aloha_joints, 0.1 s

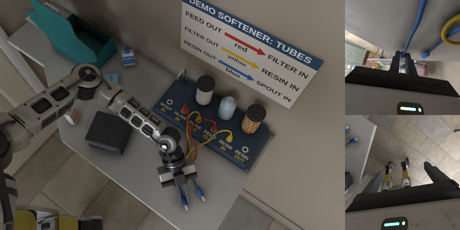R joints 108 45 -85 114 -71 101 -109, 371 -159 269, 0 0 -100, 0 -100 0, 110. L joints 69 47 -92 88 -65 42 -61, 488 107 26, 11 -69 -72, 99 14 2, 15. Torso joints 442. Base. Camera 427 -75 1005, 7 44 -90, 99 -16 0
[1.208, 0.814, -1.610, 1.536, -1.137, 0.726, -1.066, 0.13, 1.881, 0.790, -1.477, 1.991, -1.238, 1.763, -1.898, 1.00, 0.442, 0.000, 0.000, 0.000]

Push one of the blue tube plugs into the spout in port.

[1.344, 0.876, -1.697, 1.628, -1.238, 0.771, -0.990, 0.00, 1.882, 0.789, -1.476, 1.989, -1.237, 1.764, -1.898, 1.00, 0.442, 0.000, 0.000, 0.001]
